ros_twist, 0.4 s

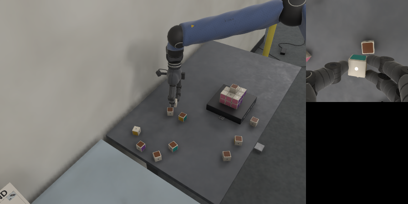R 899 -62 112, -12 17 -98, 58 -79 -21, 28, tips 0 -25 176, 15 25 178, -15 26 178. Base. Camera 199 557 1013, 59 -41 -70, -64 -77 -8

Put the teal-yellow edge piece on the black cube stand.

twist: {linear: {x: -0.068, y: -0.261, z: 0.078}, angular: {x: -0.01, y: 0.01, z: -0.35}}
gripper: {position: 0.014}
thumb: {thumb_x: 0.000, thumb_y: 0.000, thumb_z: 0.000}
index: {index_x: 0.000, index_y: 0.000, index_z: 0.000}
middle: {middle_x: 0.000, middle_y: 0.000, middle_z: 0.000}
cmd_vel: {linear: {x: 0.000, y: 0.000}, angular: {z: 0.003}}
